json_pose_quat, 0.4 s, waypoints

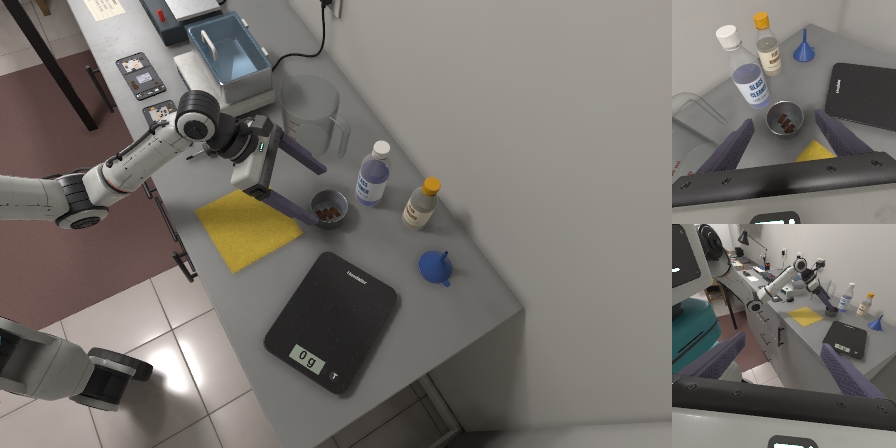R 392 -31 1106, -22 88 -41, 98 20 -10, 128. L 513 541 928, 72 9 -68, 13 -99 0, 104. Camera 600 127 1636, -4 46 -89, 97 25 8
{"right": {"position": [0.392, -0.031, 1.106], "rotation": [0.444, -0.552, -0.634, -0.309], "gripper": 0.128}, "left": {"position": [0.513, 0.541, 0.928], "rotation": [0.024, -0.916, -0.058, -0.397], "gripper": 0.104}}

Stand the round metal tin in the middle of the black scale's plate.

{"left": {"position": [0.546, 0.547, 0.877], "rotation": [0.026, -0.915, -0.061, -0.397]}}
